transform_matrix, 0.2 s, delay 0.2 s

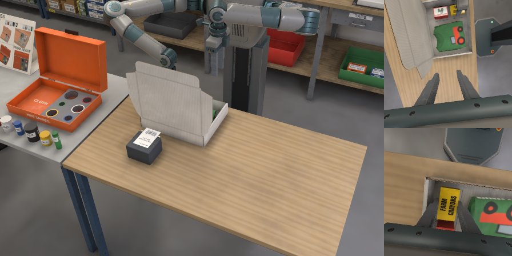R 469 -175 833, 0 0 -100, 0 100 0, 49. L 573 125 1171, 0 0 -100, -100 0 0, 50. Base. Camera 1958 737 2183, -66 -35 -66, -45 89 -3
right matrix: -1.000 0.002 -0.003 0.469 0.002 1.000 0.000 -0.175 0.003 0.000 -1.000 0.833; gripper: 0.049
left matrix: 0.000 -1.000 0.000 0.573 -1.000 0.000 -0.003 0.125 0.003 0.000 -1.000 1.171; gripper: 0.050
base: 0.000 0.000 0.000

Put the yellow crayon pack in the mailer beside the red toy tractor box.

right matrix: -1.000 0.003 -0.002 0.469 0.003 1.000 0.001 -0.175 0.002 0.001 -1.000 0.820; gripper: 0.040
